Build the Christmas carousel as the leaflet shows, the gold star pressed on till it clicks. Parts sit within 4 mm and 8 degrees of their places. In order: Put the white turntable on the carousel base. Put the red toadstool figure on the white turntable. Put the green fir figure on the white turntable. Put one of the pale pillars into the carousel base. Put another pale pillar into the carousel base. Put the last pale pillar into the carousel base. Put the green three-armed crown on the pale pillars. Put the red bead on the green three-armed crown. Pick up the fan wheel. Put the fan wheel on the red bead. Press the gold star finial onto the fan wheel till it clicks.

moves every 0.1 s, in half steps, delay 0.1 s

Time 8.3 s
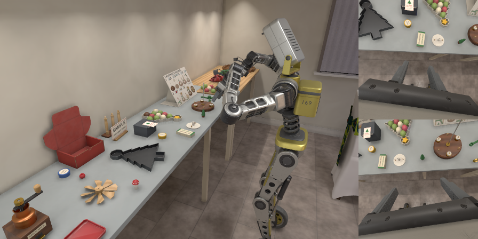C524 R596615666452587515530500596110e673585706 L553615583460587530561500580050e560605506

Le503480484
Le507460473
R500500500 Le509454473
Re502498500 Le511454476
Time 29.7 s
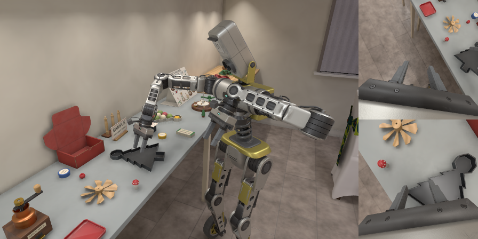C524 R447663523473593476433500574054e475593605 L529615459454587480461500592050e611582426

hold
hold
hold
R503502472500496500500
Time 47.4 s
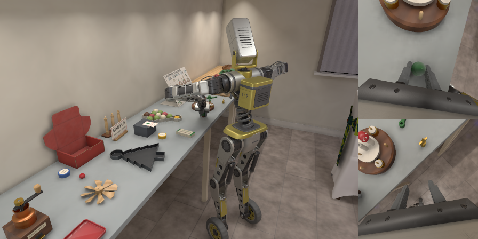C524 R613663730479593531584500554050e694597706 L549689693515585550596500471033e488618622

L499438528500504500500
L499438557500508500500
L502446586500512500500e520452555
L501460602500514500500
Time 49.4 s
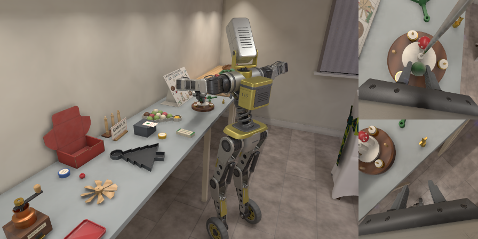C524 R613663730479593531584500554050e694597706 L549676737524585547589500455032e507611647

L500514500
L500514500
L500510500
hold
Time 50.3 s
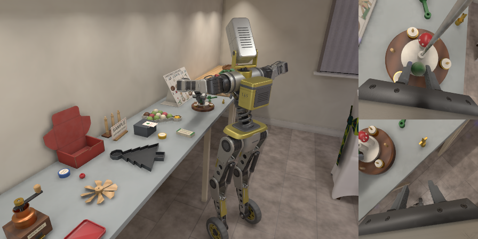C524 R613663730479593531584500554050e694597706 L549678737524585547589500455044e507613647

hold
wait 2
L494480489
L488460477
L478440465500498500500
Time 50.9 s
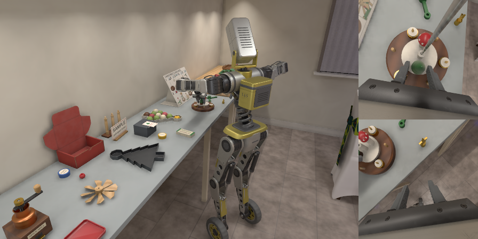C524 R613663730479593531584500554050e694597706 L548674735524585547589500455044e504610646

L468436455500494500500
L437448445502480500500e438454439
L406470437504466503500
L391484432504458503500
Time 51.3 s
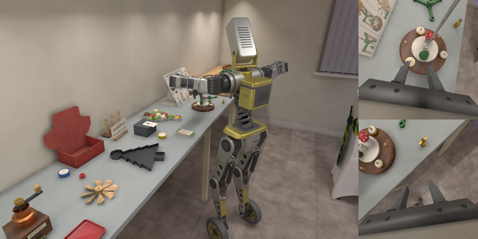C524 R613663730479593531584500554050e694596706 L535664724516584552595502468044e492602634

L387488431506456503500
L387490433506456503500
L387490433506456503500e465492416
L389490432504454503500e470492413
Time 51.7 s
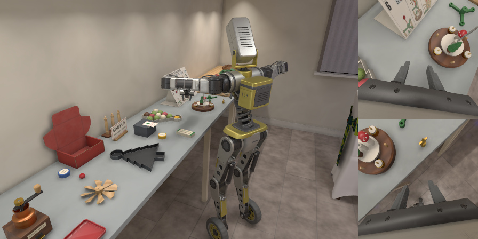C524 R613663730479593531584500554050e694596706 L510661709496582557600504500044e481600615

L389488432504454503500e477494416
L387490429506456503500e485498420
L387490429506456503500e489496420
L387492429506456503500e494498426
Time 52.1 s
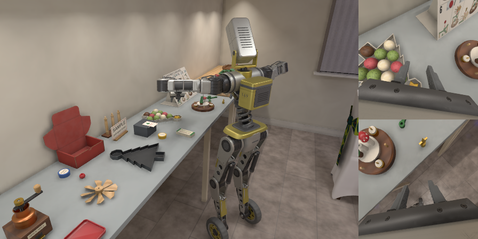C524 R613663730479593531584500554050e694597706 L486659694476579556594505533044e477599597

L387488429506456503500e499500433
L388488428504456503500e501498439
L388490426504454503500e504500448
L388490428506454503500e505498452
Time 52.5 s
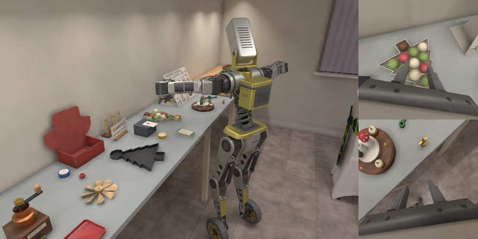C524 R613663730479593531584500554050e694597706 L461656679457577547578505563044e477599583

L390490428505456505500e506500458
L390488426505456505500e504496466
L390488426506454503500
L390488426506454503500
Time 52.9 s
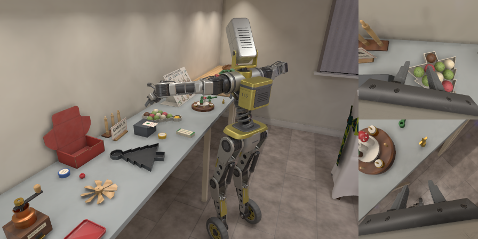C524 R613663730480593531584500554050e694597706 L437654664441574533553504585044e478598575

L392488424506456503500
L396490425506458503500
L401490430504460503500
L421492444504466503500
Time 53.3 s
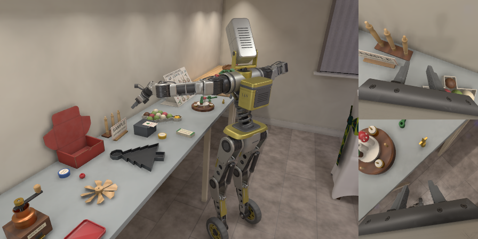C524 R613663730479593531584500554050e694597706 L415652648432572516524501597044e479599574

L442494460504476503500
L470496478502486502500
hold
hold
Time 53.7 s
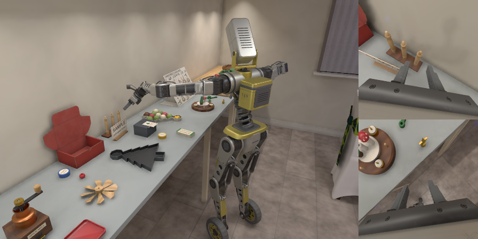C524 R613663730479593531584500554050e694597706 L407651643430571509512499599044e479599575

hold
hold
L483518505e497498516
L464538507
L451548509
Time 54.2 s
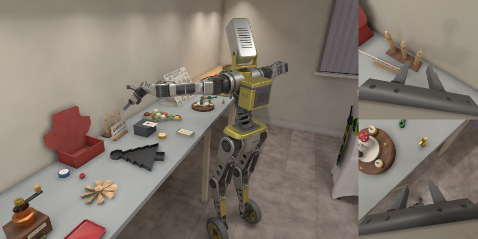C524 R613663730479593531584500554050e694597706 L404653643430571508512500599044e478599579

L452550507
L458542506
L465534503
L469530504
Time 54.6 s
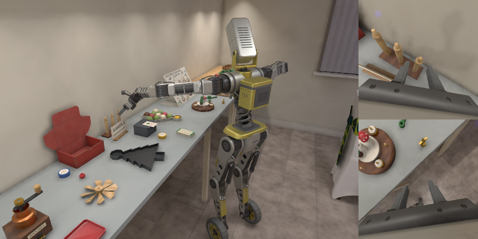C524 R613663730479593531584500554050e694597706 L395663645430571508512500599044e477604588

L473526503
L483516503
hold
hold
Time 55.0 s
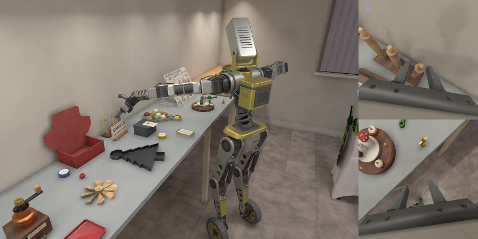C524 R613663730479593531584500554050e694597706 L390668645430571509512500599044e478606593

hold
hold
L500500498500500500470
hold
hold
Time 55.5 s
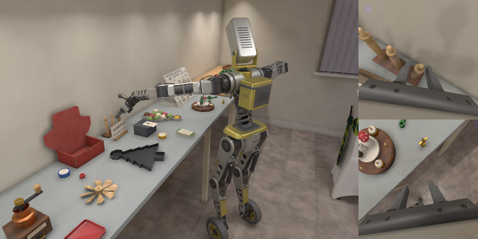C524 R613663730479593531584500554050e694597706 L390668645430571509512500599019e478606593

hold
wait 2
L500480502500500500490
L502458502
L509438506500504500500
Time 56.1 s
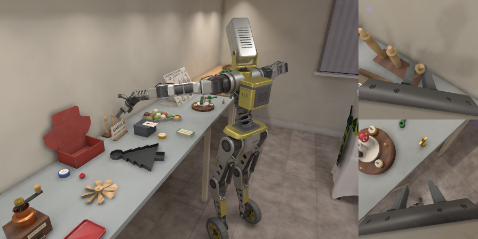C524 R613663730480593531584500554050e694597706 L390665645430571509512500599019e477605591

L521432516500508500500
L555450543500520500500
L588474570500534500500e501478464
L605488581500540500500
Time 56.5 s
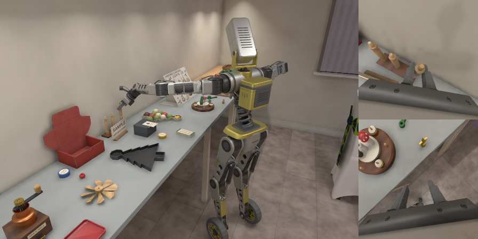C524 R613663730480593531584500554050e694597706 L399653652431570516523500597019e477599584

L608490584500540498500
L610492586500540500500
L610492584500542500500
L610492584500542500500
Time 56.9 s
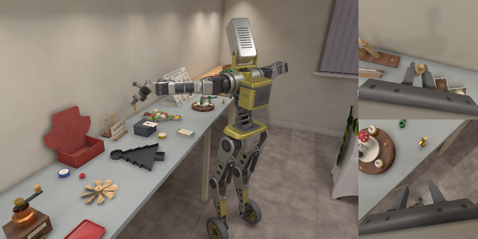C524 R613663730480593531584500554050e694597706 L422651669439570536550500586019e477599582

L610492582500540498500e496490522
L612492583500540498500
L612490583500542500500
L610496582500542500500
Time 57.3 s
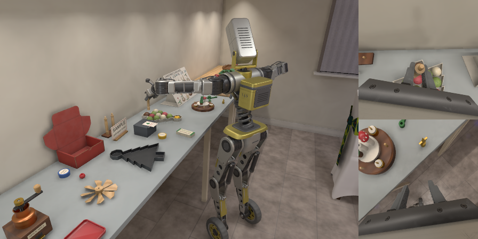C524 R613663730480593531584500554050e694597706 L446649687452571552574500568019e477597588

L610500582500540500500
L613504581500540500500e502498555
L613506579500540500500e506498564
L611508578500540498500e509500569
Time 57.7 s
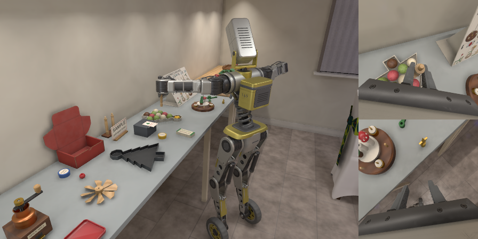C524 R613663730480593531584500554050e694597706 L470649704470571564591500542019e478598600

L611512578500540498500e513506570
L613512579500540500500e518506575
L614512577500540500500e524506578
L614512577500540500500e530504579
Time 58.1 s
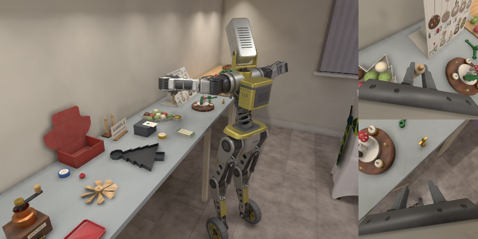C524 R613663730480593531584500554050e694597706 L495652720490571570599500514019e482599616

L612512574500540500500e537508582
L608512574502540500500e543510582
L603510569502538498500
L585508555500530498500
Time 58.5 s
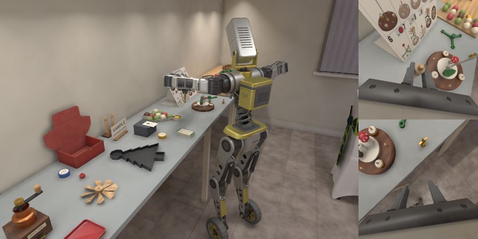C524 R613663730479593531584500554050e694596706 L519654736511571570599500484019e491601633

L562506540500522500500
L533502521
L509500506500504500500
hold
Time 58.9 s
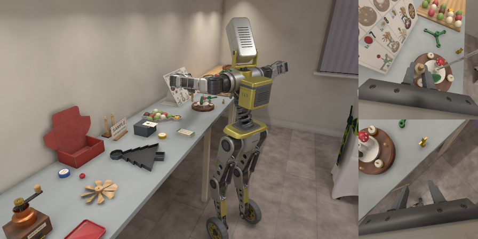C524 R613663730479593531584500554050e694596706 L530655743521571568596500471019e496603639

hold
L510502520
L522504543
L528506554
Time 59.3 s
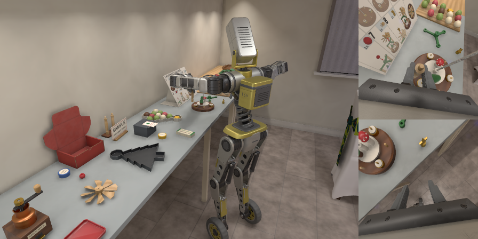C524 R613663730480593531584500554050e694596706 L532655746521571567596499471019e500604643

L525506552
L516510534
L507516516
L499516504
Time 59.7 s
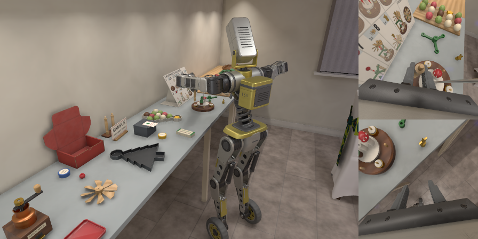C524 R613663730479593531584500554050e694596706 L536658755521571567596499471019e508606649

L500514502
L498514500
L500516500
L500516500
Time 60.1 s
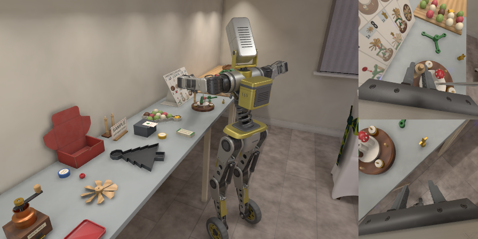C524 R613663730479593531584500554050e694596706 L536661755521571568596499471019e508608649

L500516500
L500510500
hold
hold
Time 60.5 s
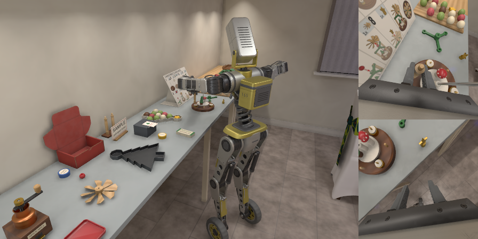C524 R613663730479593531584500554050e694596706 L536664755521571568596499471019e509610649

L500500500500500500517
hold
hold
hold
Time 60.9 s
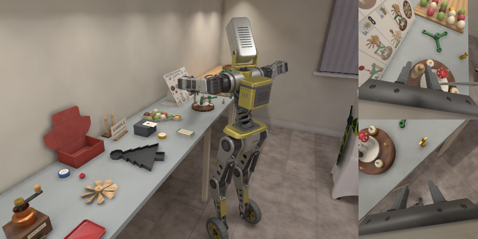C524 R613663730479593531584500554050e694596706 L536664755521571568596499471036e509610649

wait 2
L495484485
L490466468
L481450450502498500500
L471448437500496500500
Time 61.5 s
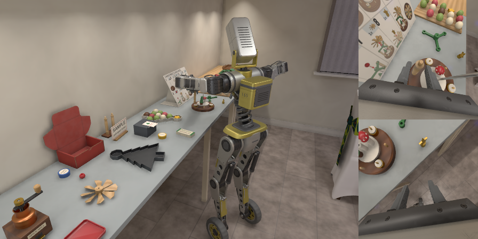C524 R613663730479593531584500554050e694596706 L534657749521570568596499472036e502605644

L445462426500484500500
L418482417500472500503
L402494414498464500500e440480411
L398498415498462500500e453486418
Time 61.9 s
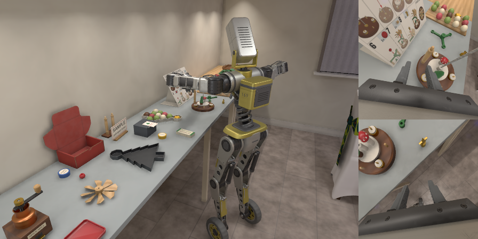C524 R613663730479593531584500554050e694597706 L518652733508570571599500489039e488599628

L400500416498462500500e458492412
L398500415500462500500e466500412
L399502413500462500500e472502413
L400500414500462500500
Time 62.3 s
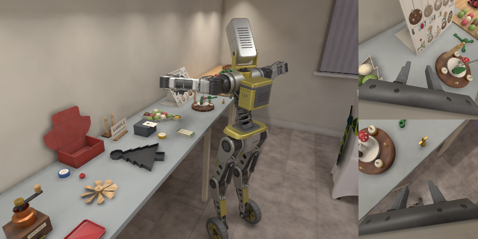C524 R613663730479593531584500554050e695597706 L496652714488570570598499517039e480598609

R500500500 L400500414498462500500
L400500414498464500503
L400500414500464500500e496496426
L400500414500462500500
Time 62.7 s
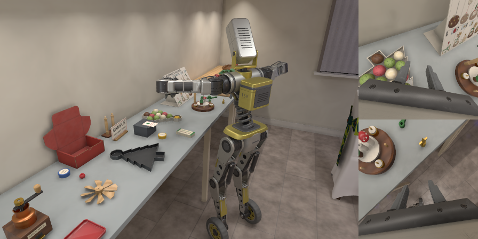C524 R613663730479593531584500554050e694597706 L475652696470571564590499543042e477598592

L401498412500462502500
L401500412498462500500
L401500412498462500500
L401500412500462500500
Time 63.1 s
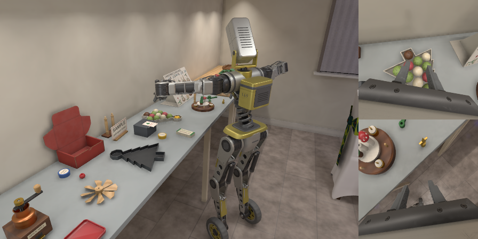C524 R613663730479593531584500554050e694597706 L453651677453571553574499567042e478599578

L401500410500462502500
L403498410500462500503e510494459
L403498410500462500500e509494465
L404498408500462500500e507496473
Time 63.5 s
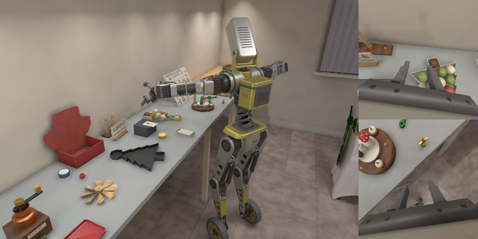C524 R613663730479593531584500554050e694596706 L432651658440571538553499585045e480598568

L404500408498462500500e506498481
L405498411498464502500
L409500411500464502500
L414500416500466500500
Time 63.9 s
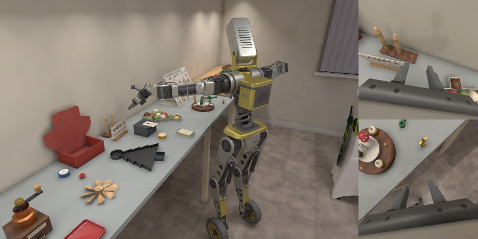C524 R613663730479593531584500554050e694597706 L411651639432571520528500596045e481598565

L429498433500472500500
L450498454500480500500
L474500475500488502500
hold
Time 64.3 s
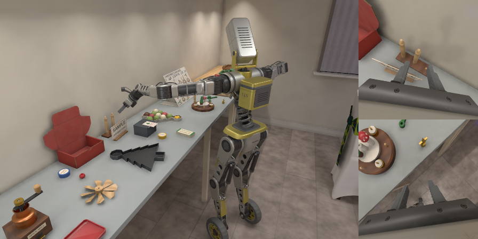C524 R613663730479593531584500554050e694597706 L400651628430571509512500599045e481598567

hold
hold
L481518504
L462536507
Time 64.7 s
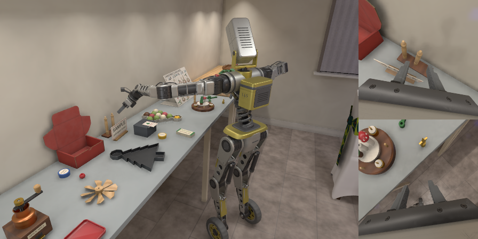C524 R613663730479593531584500554050e694597706 L398652628430570509512500599045e480599568

L452548507
L452548507
L456542506
L462534505
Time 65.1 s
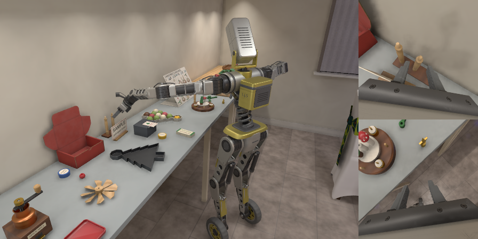C524 R613663730479593531584500554050e694597706 L388662630430571509512500599045e478602579

L469530504
L473526503
L483516503
hold
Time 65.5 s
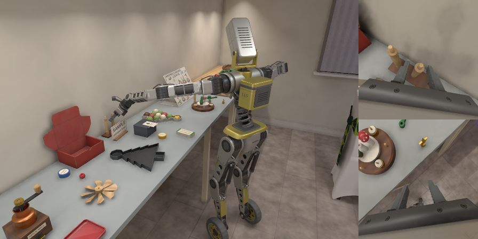C524 R613663730479593531584500554050e694597706 L383667631430571509512500599045e478606587

L500500500
hold
L500500500500500500469
hold
hold
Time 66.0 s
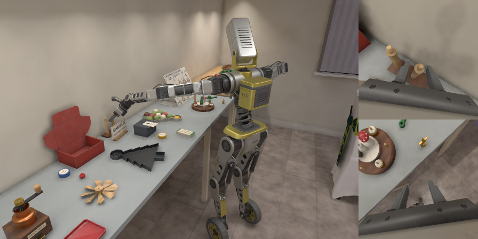C524 R613663730479593531584500554050e694597706 L383668631430570509512500599027e478606587

hold
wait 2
L500480500500500500490e499482496
L502458500
L507438507500502498500
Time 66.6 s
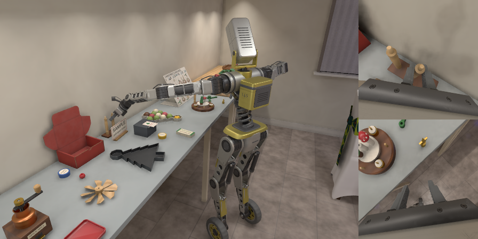C524 R613663730479593531584500554050e694597706 L383665631429570509512500599019e477603586

L514430523500506498500
L535444562500516500500
L559466597500526502500
L572478614500530500500
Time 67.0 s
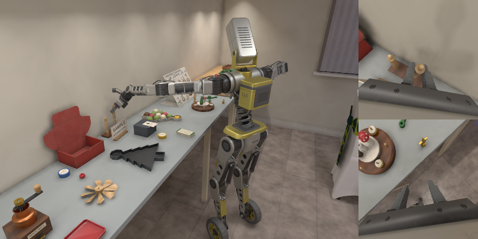C524 R613663730479593531584500554050e694597706 L388652640431571515520500598019e477599583

L574482612500532500500
L581484607500532500500
L590488603500532500500
L598492592500532498500e498490510
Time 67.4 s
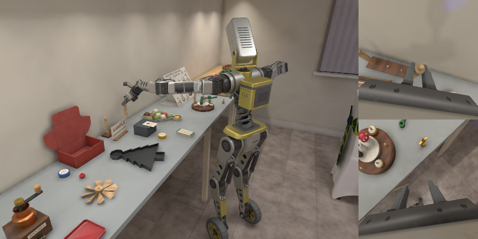C524 R613663730480593531584500554050e694597706 L406648663436571530542500591019e477598586

L606496584500532498500e498492510
L611498578500530500500e500496510
L614502575500530500500e499498516
L614500575500530500500e500496520
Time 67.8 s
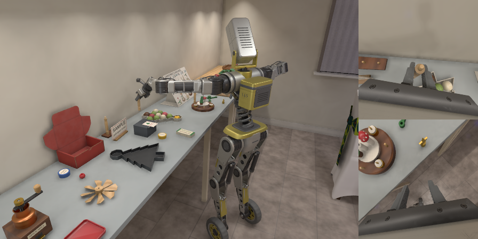C524 R613663730480593531584500554050e694597706 L429648681444571544562500579019e477597588

L614500573500532500500e501498529
L616500573500532498500e501500535
L616500573500532498500e502500543
L617500571500530500500e505500550
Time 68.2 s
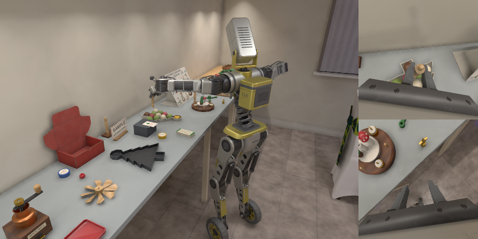C524 R613663730480593531584500554050e694597706 L454648696456571555578500562019e477596596

L615500571500530500500e506500554
L617500571500530500500e509500561
L617500571500532498500e512502563
L619502570502532500500e518502567
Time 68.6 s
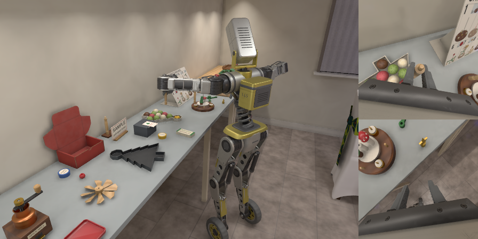C524 R613663730479593531584500554050e694597706 L479648711469571564590500543019e480596609

L620502566502532500500e522502567
L624506556500530500500e524504564
L626510545500530498500e527506562
L630516533500532500500e526510554
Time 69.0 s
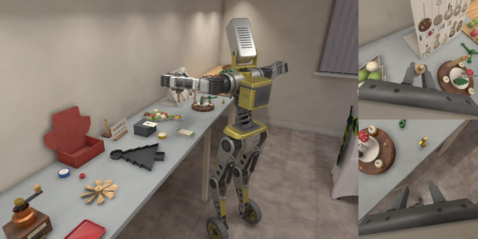C524 R613663730479593531584500554050e694597706 L506649724485571569598500521019e485597623

L632520525500532500500e529514552
L631522519500530500500e531516551
L621520515500528500500e533514549
L600518511500524500500e527512538
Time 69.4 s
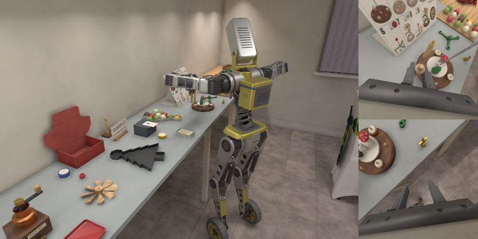C524 R613663730480593531584500554050e694597706 L534653729501571571600500499019e492600634

L574512508500518498500e523508529
L540506504
hold
hold
